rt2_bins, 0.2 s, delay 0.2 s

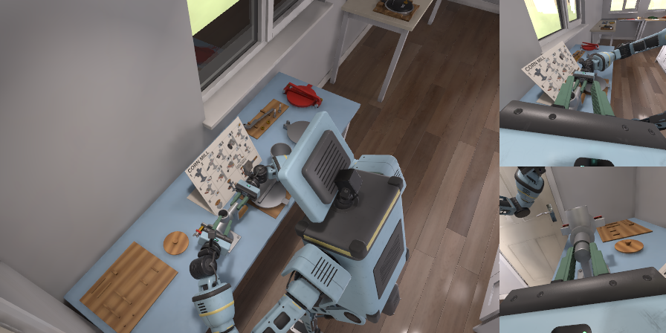R 518 81 169, -4 100 -1, 100 4 -1, 25. L 428 254 373, 32 -92 -22, -93 -26 -26, 31. Base. Camera -38 709 1561, 36 -48 -80, -81 -59 -1

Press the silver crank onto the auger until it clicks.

0 128 128 129 129 127 128 150 128 128 128 128 128 128 182 128 128 128
